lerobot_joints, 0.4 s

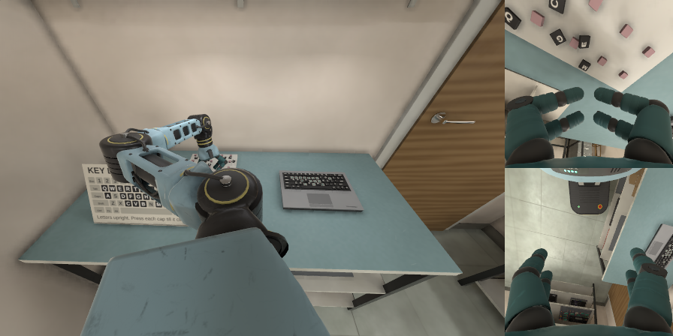R joints 144 19 -89 95 143 -102 -8, 284 -6 1236, 0 0 -100, 0 100 0, 112, tips 19 -66 131, 19 66 131, -19 66 131, -19 -66 131. L joints 92 142 -105 83 -78 87 -42, 22 637 857, 9 -26 -96, 95 32 1, 11, tips 19 14 109, 19 -14 109, -19 -14 109, -19 14 109. Torso joints 668. Base. Head 77 42. Camera 69 84 1375, 16 72 -68, 98 -22 0
{"right_j1.pos": 143.8, "right_j2.pos": 18.6, "right_j3.pos": -89.2, "right_j4.pos": 94.8, "right_j5.pos": 143.3, "right_j6.pos": -101.6, "right_j7.pos": -7.7, "right_grip.pos": 100, "right_thumb_x.pos": 18.6, "right_thumb_y.pos": -65.8, "right_thumb_z.pos": 131.2, "right_index_x.pos": 18.6, "right_index_y.pos": 65.7, "right_index_z.pos": 131.2, "right_middle_x.pos": -18.6, "right_middle_y.pos": 65.7, "right_middle_z.pos": 131.2, "right_ring_x.pos": -18.6, "right_ring_y.pos": -65.7, "right_ring_z.pos": 131.2, "left_j1.pos": 92.4, "left_j2.pos": 142.2, "left_j3.pos": -104.7, "left_j4.pos": 83.3, "left_j5.pos": -77.9, "left_j6.pos": 86.9, "left_j7.pos": -41.9, "left_grip.pos": 10, "left_thumb_x.pos": 18.5, "left_thumb_y.pos": 13.6, "left_thumb_z.pos": 108.6, "left_index_x.pos": 18.6, "left_index_y.pos": -13.6, "left_index_z.pos": 109.0, "left_middle_x.pos": -18.6, "left_middle_y.pos": -13.9, "left_middle_z.pos": 109.0, "left_ring_x.pos": -18.6, "left_ring_y.pos": 13.8, "left_ring_z.pos": 109.1, "t1.pos": 668.2, "forward.pos": 0.0, "left.pos": 0.0, "turn_left.pos": 0.0, "pan.pos": 77.3, "tilt.pos": 42.4}

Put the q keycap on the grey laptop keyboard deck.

{"right_j1.pos": 143.7, "right_j2.pos": 18.6, "right_j3.pos": -89.2, "right_j4.pos": 94.7, "right_j5.pos": 143.2, "right_j6.pos": -101.6, "right_j7.pos": -7.7, "right_grip.pos": 100, "right_thumb_x.pos": 18.6, "right_thumb_y.pos": -65.8, "right_thumb_z.pos": 131.2, "right_index_x.pos": 18.6, "right_index_y.pos": 65.7, "right_index_z.pos": 131.2, "right_middle_x.pos": -18.6, "right_middle_y.pos": 65.7, "right_middle_z.pos": 131.2, "right_ring_x.pos": -18.6, "right_ring_y.pos": -65.7, "right_ring_z.pos": 131.2, "left_j1.pos": 95.8, "left_j2.pos": 145.8, "left_j3.pos": -105.9, "left_j4.pos": 65.1, "left_j5.pos": -74.7, "left_j6.pos": 84.0, "left_j7.pos": -28.9, "left_grip.pos": 10, "left_thumb_x.pos": 18.5, "left_thumb_y.pos": 13.9, "left_thumb_z.pos": 108.6, "left_index_x.pos": 18.6, "left_index_y.pos": -13.8, "left_index_z.pos": 108.6, "left_middle_x.pos": -18.6, "left_middle_y.pos": -13.4, "left_middle_z.pos": 108.7, "left_ring_x.pos": -18.6, "left_ring_y.pos": 13.5, "left_ring_z.pos": 108.8, "t1.pos": 668.0, "forward.pos": 0.0, "left.pos": 0.1, "turn_left.pos": 0.0, "pan.pos": 77.3, "tilt.pos": 42.4}
